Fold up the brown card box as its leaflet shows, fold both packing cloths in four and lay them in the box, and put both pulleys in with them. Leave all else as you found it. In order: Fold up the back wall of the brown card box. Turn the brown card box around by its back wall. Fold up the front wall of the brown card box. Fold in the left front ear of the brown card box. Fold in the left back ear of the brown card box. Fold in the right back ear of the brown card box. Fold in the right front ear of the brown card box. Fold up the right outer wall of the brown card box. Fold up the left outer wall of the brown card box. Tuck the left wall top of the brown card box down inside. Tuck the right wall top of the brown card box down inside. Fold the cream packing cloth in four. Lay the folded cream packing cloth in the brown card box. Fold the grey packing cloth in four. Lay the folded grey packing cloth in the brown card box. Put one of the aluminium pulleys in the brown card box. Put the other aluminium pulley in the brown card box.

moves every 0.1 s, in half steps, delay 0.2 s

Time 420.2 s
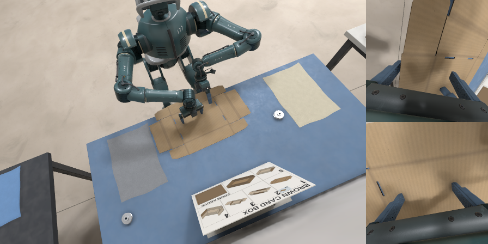C564 R486746378500600500589500546110e412676381 L509748407519587454533450420110e569686453

L500482500
L502480498
L501482496
L501484496
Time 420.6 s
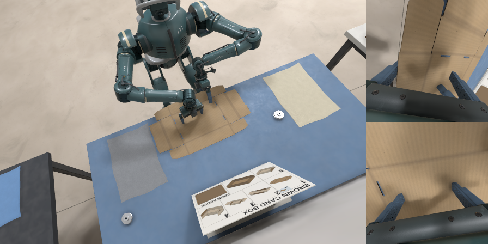C564 R486746378500600500589500546110e412676381 L509744407519587454533450420110e569684454

hold
L502494498
hold
hold
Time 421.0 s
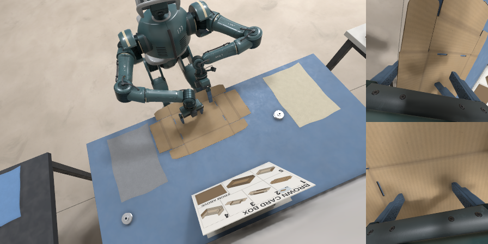C564 R486746378500600500589500546110e412676381 L509742406519586454533450420110e569683454

L501488496
L501478494
L503468490
R498518502 L504464485
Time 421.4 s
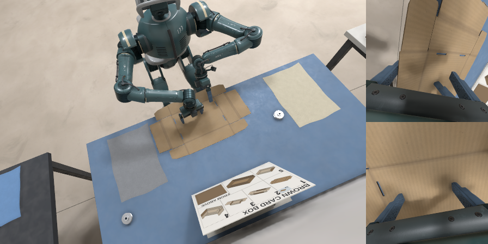C564 R486746378500600500589500546110e412676381 L509740406519586453533450420110e569682454

L508464483
L509464481
L509468479
L509472475
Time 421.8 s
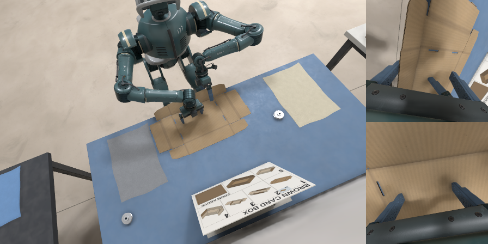C564 R486746378500600500589500545110e412676381 L511733403519586454533450420110e570678455

L509478475
L509484477
L509488477
L510488472
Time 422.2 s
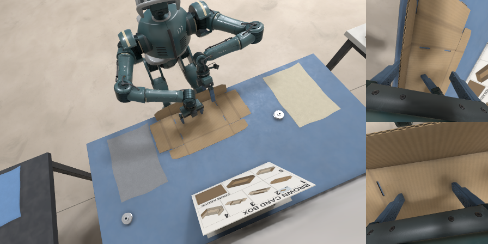C564 R486746378500600500589500545110e412676381 L512729399519587454533450420110e570676455

L510492472
L510496472
L508500473
L508504473e497498496
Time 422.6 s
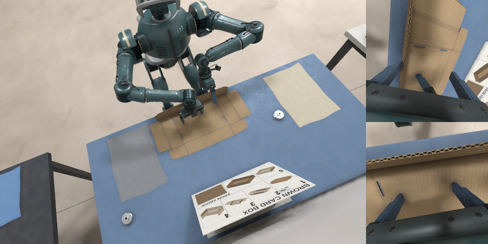C564 R486746378501600499589500545110e412676381 L514728394519587454533450420110e570676455

L509506475e495494497
L507508479e495498497
Le500506498
hold
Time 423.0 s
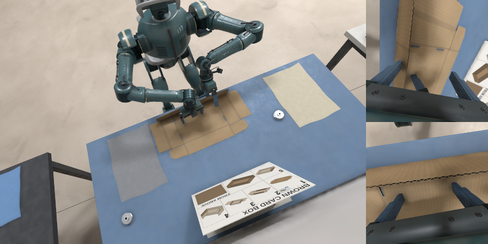C564 R486746378501600499589500545110e412676381 L516728390519587454533451420110e569675454

hold
hold
L498502502
L495498511
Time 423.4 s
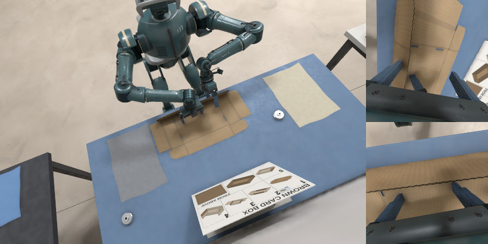C564 R486746378501600499589500545110e412676381 L516728390519587454533451420110e569676454

L491498519
L489500524
L489502526
L489504526
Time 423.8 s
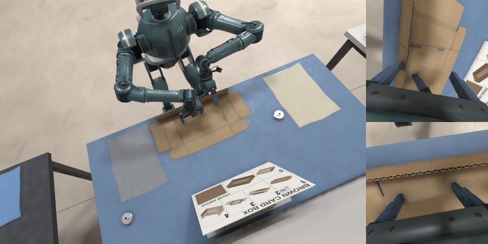C564 R486746378501600499589500545110e412676381 L514728394519587454533450420110e570675455

L491508521
L492508517
L495506511
hold
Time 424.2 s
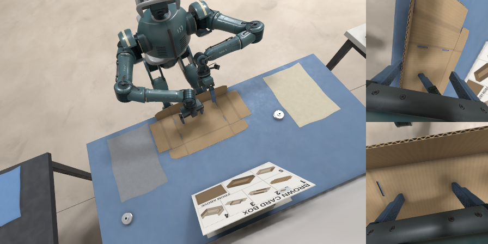C564 R486746378501600499589500545110e412676381 L512729399519586454533450420110e570676455

hold
hold
R498508502 L500508502502502500500
R502500502 L499514508
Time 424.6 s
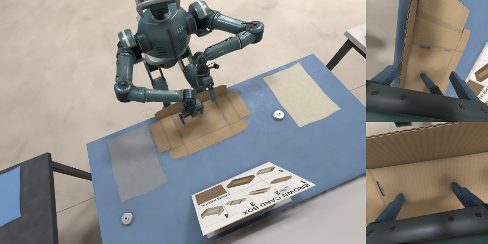C564 R486746378501600499589500545110e412676381 L512729399519586454533450420110e570676455

R503490495 L496518515500502500500
R506480485500500500500 L494518519
R510482466500510500500 L492520517
R510492458500520500500 L494520515
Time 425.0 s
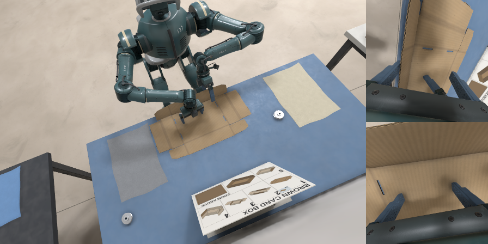C564 R487744376500600500589500545110e413675381 L511732402518587454532450420110e570677456

R509502462500516500500 L496520513
R506508473 L497516510
R504516485
R501522494 L498504500
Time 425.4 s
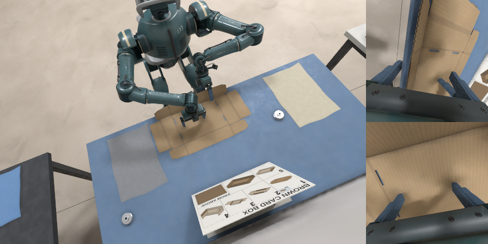C564 R489744368500600500593500537110e416676381 L510736405518587454532450420110e570680455

R500522500
R500518500
L500500500
hold
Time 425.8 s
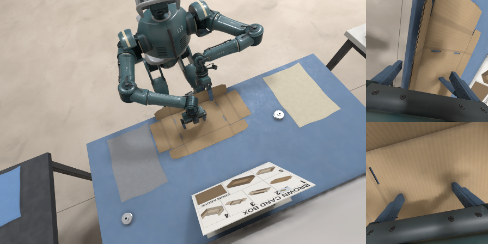C564 R489746368500600500593500537110e416677381 L510736405519587454532450420110e570680455

hold
L505492489
L509482481
L511472474
L510468472e498476502
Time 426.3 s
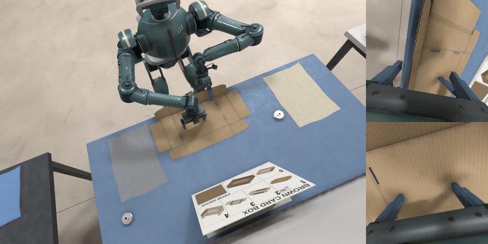C564 R489746368500600500593500537110e416677381 L511734403519587454532450420110e570679455

L512472468
L514480466
L513488464
L515492464
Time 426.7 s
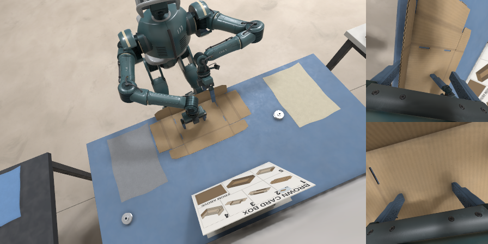C564 R489746368500600500593500537110e416678381 L513729397518587454532450419110e570675456

L515500462
L515506462
L513512464
L512518466
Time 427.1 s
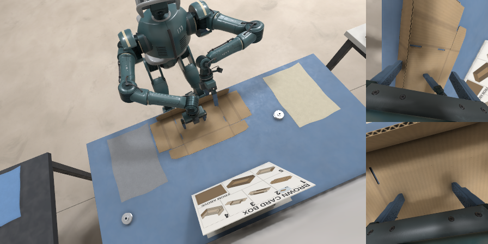C564 R489746368500600500593500537110e416678381 L516728390518587454532451419110e569676455

L510522470
L509524475
L507526481
L506524485
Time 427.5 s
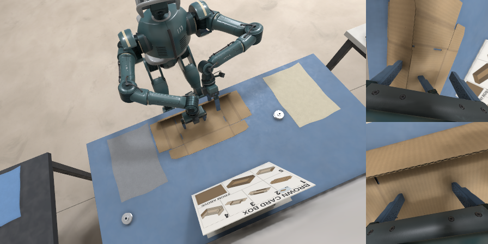C564 R489746368500600500593500537110e416678381 L518731385518587454532451419110e569678454

L504522487
L505524489
hold
hold
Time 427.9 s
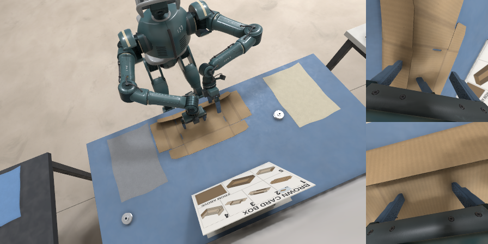C564 R489746368500600499593500537110e416678381 L519733384518587455532452419109e568679453

hold
hold
hold
hold
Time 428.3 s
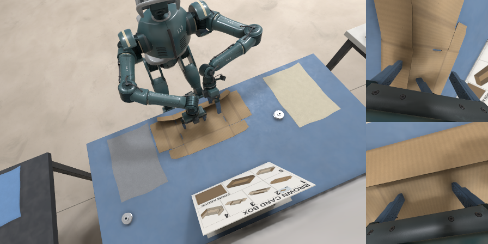C564 R489746368500600500593500537110e416678381 L519733383518587455532452419109e568679453

hold
hold
hold
hold
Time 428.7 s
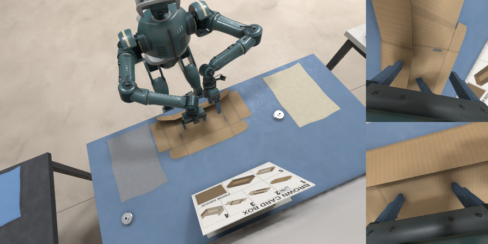C564 R489746368500600500593500537110e416678381 L519733383518587455532451419109e568679453

hold
hold
hold
hold
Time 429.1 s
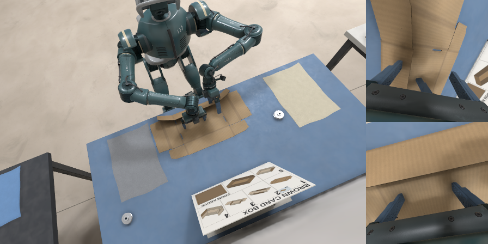C564 R489746368500600500593500537110e416678381 L519733383518587455532451419109e568679453

hold
L500508500
L499500504
L496490513
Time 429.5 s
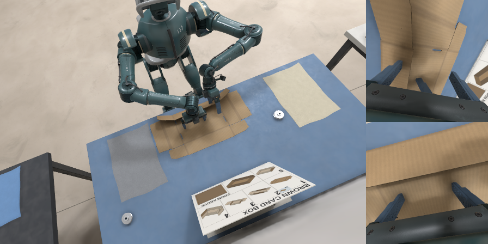C564 R489746368500600500593500537110e416678381 L519733383518587455532451419109e568679453

L491484519
L490484528e503482508
L488486532
L487490536
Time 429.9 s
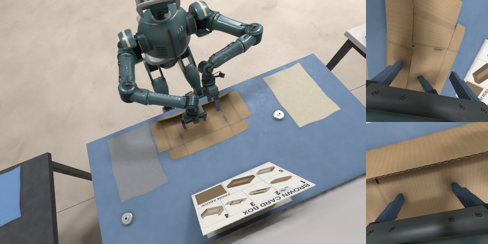C564 R489746368500600500593500537110e416678381 L517729388518587454532450419110e569676454

L487496536
L486502534
L486508532
L489510526
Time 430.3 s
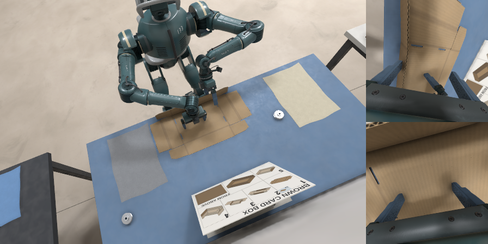C564 R489746368500600500593500537110e416678381 L514728395519587454532450420110e570675456

L493512519
hold
L498504502
hold
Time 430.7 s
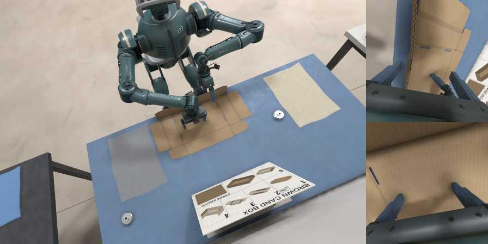C564 R489746368500600500593500537110e416678381 L512729399519587454532450420110e570676456

hold
R498508500500504500460 L509492505
R498496500500506500460 L518480512
R498480500500512500460 L527466523
R500460500500514500460 L532458530
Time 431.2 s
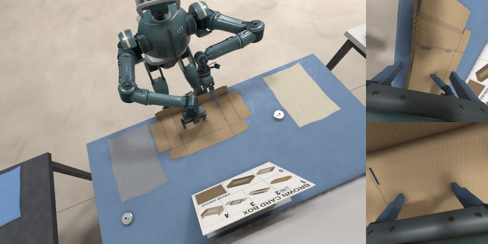C564 R489746368500600500594500535099e416678381 L514728400519587454532450420110e572675458

R501448504500518500460 L539454533
R501448506500522500465 L543456533
R500458514500526500500e495468505 L545472536502500500500
R497470521500530500500 L550488544506500501500
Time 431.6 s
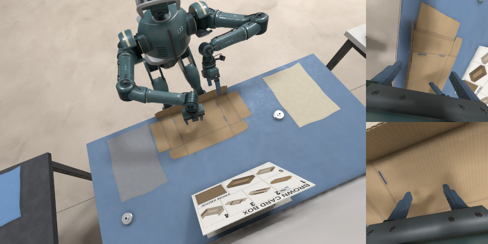C564 R489737369500600500597500523063e415673382 L522718407518587454532450420110e577672468

R497480525500530500500 L553496547506502503500
R497482525502530500500 L553498545506502503500
R497480525502532500500 L555498545506500503500e519506582
R497478525500532500500 L555498547508500501500
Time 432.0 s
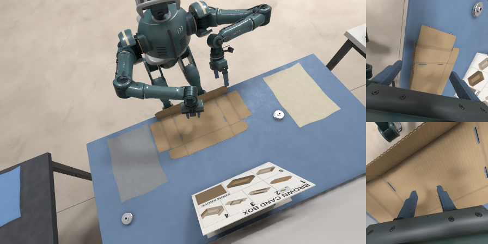C564 R488731374500600500600500498046e414668383 L534716418516589457532455417110e584673484

R498480527500530500500 L553496547506500501500
R497480525500530500500 L553496547506500503500
R497480525500530500500 L553498545506500503500
R497480525500532500500 L550498544506500501500
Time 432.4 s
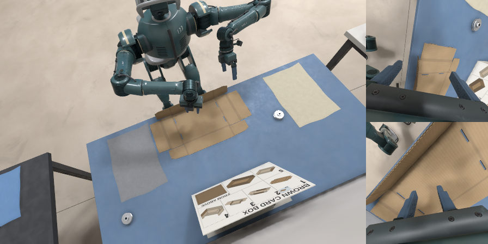C564 R488726379500600500597500475046e413665383 L545716428514591462533459415110e586676502

R499484524500532498500 L541498537506500501500
R499490524497530496500 L530498526
R499498522497528496500 L516500512
R499500522495530495500
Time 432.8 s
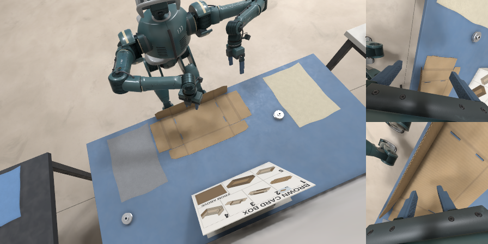C564 R487723384501600499590498457046e412661384 L552715434513593465533462414110e586679515

R499502522495530495500 L500500500
R499504522495530495500
R499504522495530495500e497482506
R499502522493530495500
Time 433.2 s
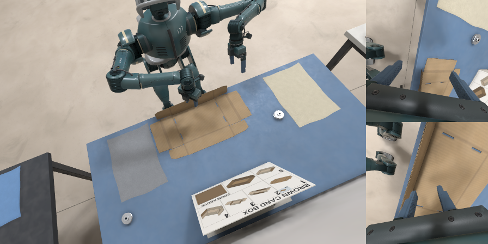C564 R487724389504600495579494438046e411659385 L553715435513593465533462414110e585679516

R499502522493528495500
R499504522495530495500
R499504522495530495500
R499502522495530495500
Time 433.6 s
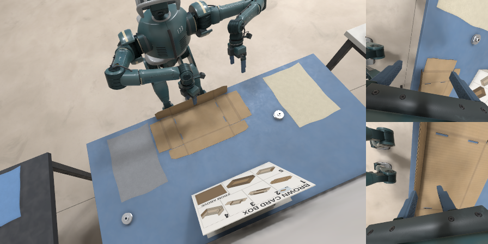C564 R487725394506599489561487422046e411656386 L553715435514593465533462414110e585679516

R499502522493530495500
R499502520493528495500
R498508518495526495500
R500518514497524494500
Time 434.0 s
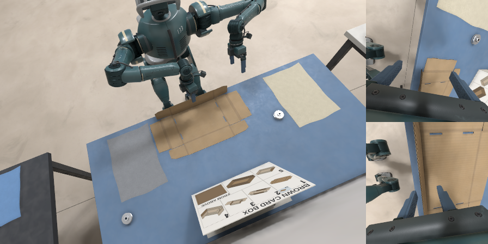C564 R486725398507598483543481412046e412653387 L553715435514593465533462414110e585679516

R502540502497514496500
R503556492
R505556489
R503548492e513518494
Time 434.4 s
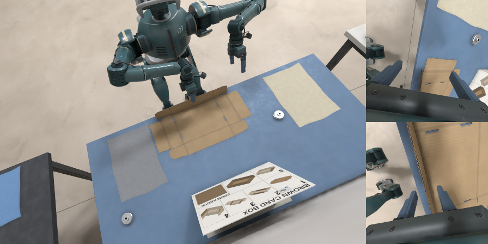C564 R487732399508598481534479408046e415655387 L553715435514593465533462414110e585679516

R503536494
R501526494500500500500
R499514496
R500504498
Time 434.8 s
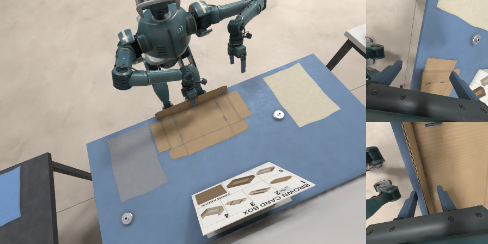C564 R487741397507598481534479408046e417659386 L553715435514593465533462414110e585679516

hold
hold
R500506500500500500460
R498510498498500500460
R498508498498500502460
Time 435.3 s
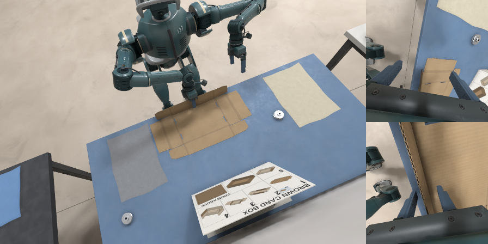C564 R487742397508598481534479408039e417659386 L553715435514593465533462414110e585679516

R500502500500500502466
hold
hold
hold
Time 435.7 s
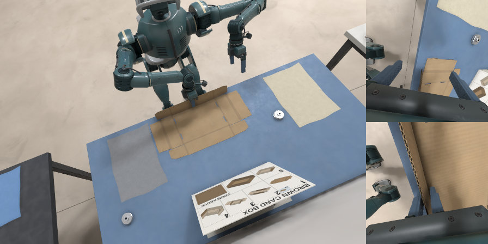C564 R487742397507598480535479408007e418660386 L553715435514593465533462414110e585679516

hold
hold
hold
R505496503500504500500
R511492505500510500500
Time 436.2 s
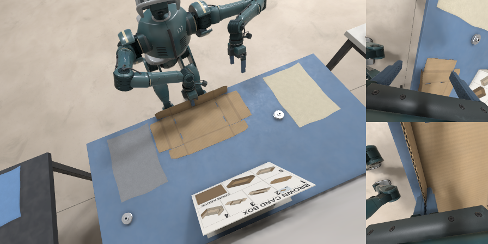C564 R487742397507598480535479409002e418660386 L553715435514593465533462414110e585679516

R521486507500516500500
R527484508502520500500
R536488509502526500500
R540496509500530500500
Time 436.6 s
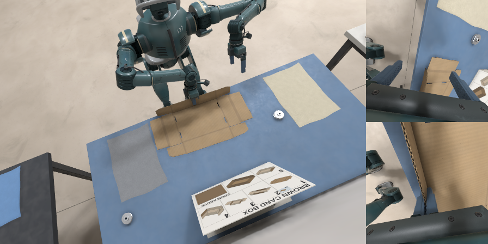C564 R491740398504598480525480405002e422659387 L553715435514593465533462414110e585679516

R542500508500532498500
R539500507502532498500
R537500503502532498500
R534500501502532500500
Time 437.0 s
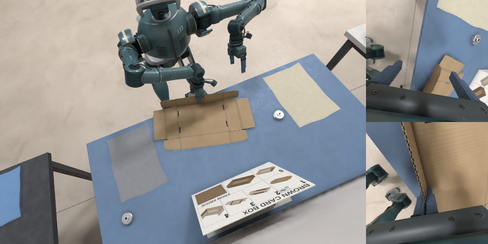C564 R500739400500598481499481402002e432660390 L553715435514593465533462414110e585679516

R532500498502532500500
R530498496502532498500
R525500493502532498500
R523500489502534498500
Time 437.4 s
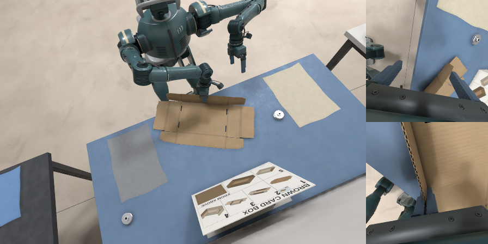C564 R506739399496598482479481404002e439662392 L553715435514593465533462414110e585679516

R520500487502534498500
R518500483500532498500
R512500482500532498500
R507500479502532498500
